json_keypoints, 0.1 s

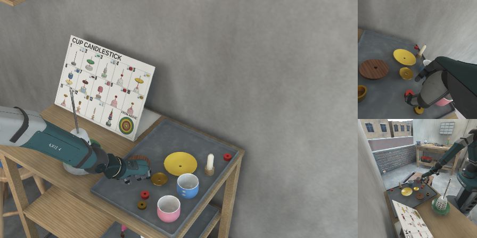R 592 133 90, 11 24 -97, 99 -9 9, 24, tips 15 20 124, 16 74 125, 6 44 74. Base. Camera 332 -766 1121, 31 70 -64, 92 -38 3
{"arm": {"points": [579.3, 104.3, 205.8, 570.4, 135.1, 88.1, 613.7, 131.1, 91.8], "thumb": [15.2, 20.0, 124.3], "index": [15.6, 73.8, 125.3], "middle": [6.0, 43.6, 74.4]}, "base": [0.0, 0.0, 0.000]}

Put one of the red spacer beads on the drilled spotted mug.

{"arm": {"points": [595.4, 86.9, 186.8, 584.8, 128.5, 72.6, 628.0, 119.0, 73.7], "thumb": [15.4, 19.7, 124.3], "index": [15.5, 73.8, 125.3], "middle": [5.9, 44.0, 74.1]}}
